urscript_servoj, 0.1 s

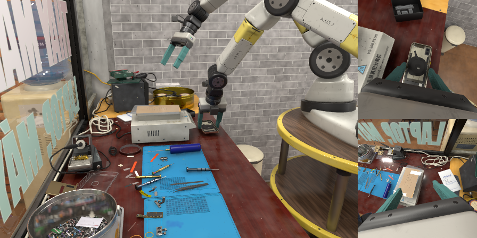R joints 40 25 -9 90 39 54 84, 586 -511 1046, 52 24 -82, 42 -91 0, 96. L joints -60 64 -11 89 51 23 99, 427 -421 782, 0 -41 -91, -100 0 0, 70. Camera 717 689 1221, -13 -93 -34, -99 14 -1
servoj([0.7005, 0.4319, -0.1498, 1.5709, 0.6881, 0.9439, 1.4747]) # right
rq_move(31) # right
servoj([-1.0451, 1.1151, -0.1885, 1.5448, 0.8957, 0.4043, 1.7315]) # left
rq_move(92) # left

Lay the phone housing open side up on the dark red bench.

servoj([0.7000, 0.4326, -0.1501, 1.5701, 0.6873, 0.9445, 1.4757]) # right
servoj([-1.0406, 1.1169, -0.1844, 1.5471, 0.8973, 0.4002, 1.7260]) # left
rq_move(105) # left
